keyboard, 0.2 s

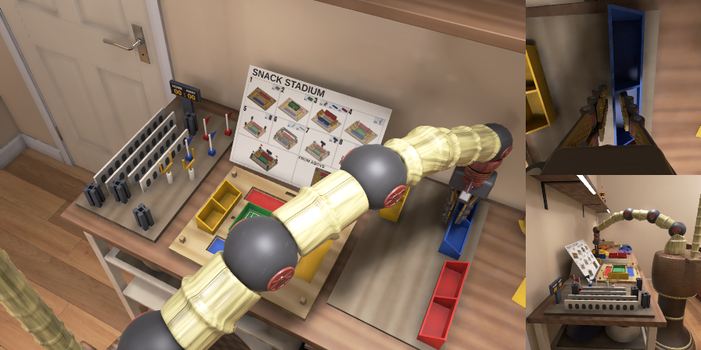R 493 1024 724, 0 100 0, 87 0 -50, 19. Base. Camera 1085, -1 76 65, 100 1 0

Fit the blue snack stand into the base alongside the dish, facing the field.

> x19
